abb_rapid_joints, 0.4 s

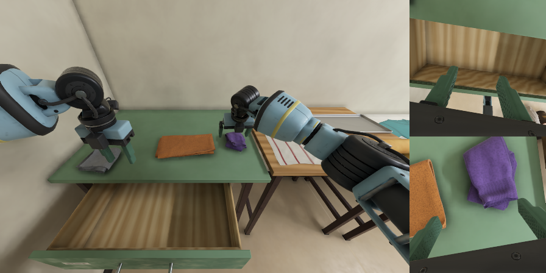R joints 109 17 -74 63 -116 84 42, 699 -130 946, 34 0 -94, 4 -100 1, 110. L joints 132 51 -93 108 -78 95 53, 479 249 1022, 0 0 -100, -8 -100 0, 56. Torso joints 405. Base. Head 0 38. Camera 200 0 1323, 79 0 -62, 0 -100 0
T_ROB_R: MoveAbsJ [109.4,17.0,-74.4,62.9,-116.0,84.0,41.5], vmax, fine, tool0;
T_ROB_R: g_MoveTo 109.8;
T_ROB_L: MoveAbsJ [131.5,50.7,-92.8,107.8,-78.3,95.3,52.9], vmax, fine, tool0;
T_ROB_L: g_MoveTo 56.5;
Set_torso [405.4];
Set_base [0.0,0.0,0.0];
Set_head [0.1,38.1];

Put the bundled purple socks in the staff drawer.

T_ROB_R: MoveAbsJ [107.5,13.5,-74.8,51.3,-118.7,77.2,42.2], vmax, fine, tool0;
